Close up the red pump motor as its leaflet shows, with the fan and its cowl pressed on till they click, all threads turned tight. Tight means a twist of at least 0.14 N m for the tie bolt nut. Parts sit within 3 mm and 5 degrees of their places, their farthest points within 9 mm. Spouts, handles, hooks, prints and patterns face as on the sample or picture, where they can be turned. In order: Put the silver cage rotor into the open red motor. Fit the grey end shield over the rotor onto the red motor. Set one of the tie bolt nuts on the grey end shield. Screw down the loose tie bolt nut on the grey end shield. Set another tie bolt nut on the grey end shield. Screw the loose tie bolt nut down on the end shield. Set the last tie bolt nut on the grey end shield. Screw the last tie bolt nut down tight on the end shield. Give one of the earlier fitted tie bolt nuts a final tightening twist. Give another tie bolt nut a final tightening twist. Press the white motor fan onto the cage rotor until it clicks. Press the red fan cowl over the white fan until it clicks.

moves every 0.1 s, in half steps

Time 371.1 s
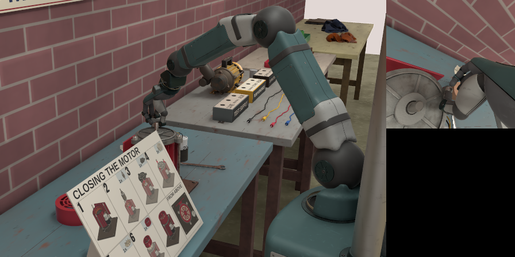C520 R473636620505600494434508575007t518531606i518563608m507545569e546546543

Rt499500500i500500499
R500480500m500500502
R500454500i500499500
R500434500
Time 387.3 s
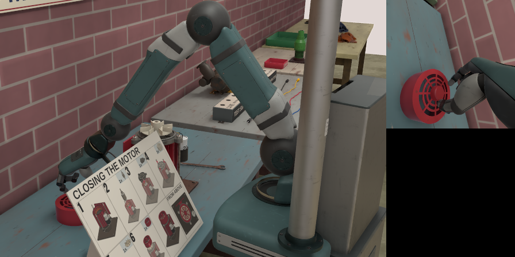C520 R423661562496594534401500486023t515520624i515574625m507543573e508543535

R500540500t500498500i500501500
R501522498m500500502
hold
hold
Rt500505500i500496500
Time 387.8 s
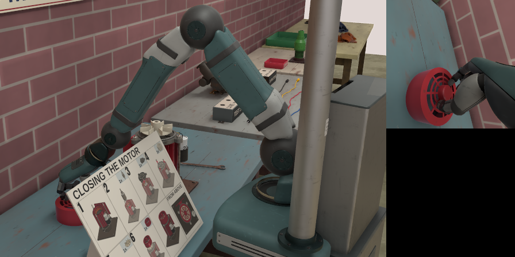C520 R423666562495594534401500486025t515519624i515575625m506543574e505546536

hold
Ri500496500
Rt501504500i500501500
hold
Rt500502500i500497500m500500499
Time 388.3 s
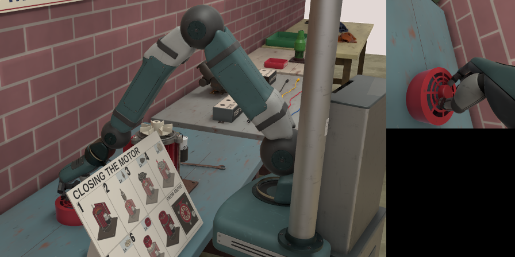C520 R423666562495594534401500486019t515524624i515572625m506543575e505546536

Rt500504499i500493499m500500497
Rt501505499i501493499
Rt500502500i500498500m500500497
Rt500503500i500497500m500500497
Rm500500497
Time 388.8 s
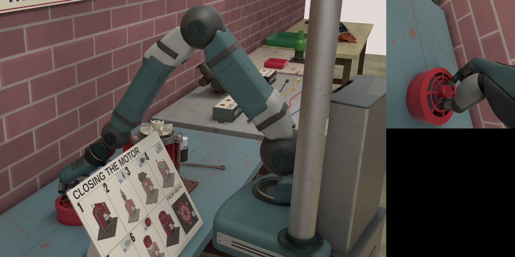C520 R423666562495594534401500486016t515525624i515569625m507543570e505546536

R500496500t500505499i500496499m500500497
R500478500t501506499i501495499
R502456501m500501498
R503428502m500501498
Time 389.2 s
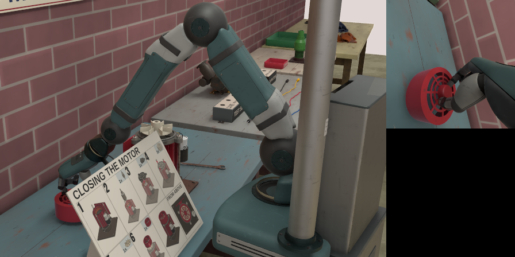C520 R423662562495594534401500486015t515525624i516568625m507544567e508544535

R505408503t500506499i500494499
R509398509500502500500t500507499i500493499m500500498
R514396512t500508498i501492498m500500498
R520398517500504500500t500509498i501491498m500501498
